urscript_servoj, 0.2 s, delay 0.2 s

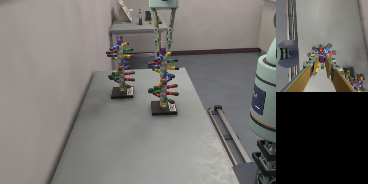R joints 14 18 129 20 34 74, 564 -63 317, 5 19 -98, 97 -24 0, 25. Torso joints 149. Camera 678 1141 645, 1 -91 -41, -100 1 -4
servoj([0.2367, 0.3140, 2.2602, 0.3485, 0.5941, 1.2876])
rq_move(219)
set_torso([0.149])

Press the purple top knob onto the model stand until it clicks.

servoj([0.2309, 0.3323, 2.2701, 0.3576, 0.5681, 1.2808])
rq_move(255)
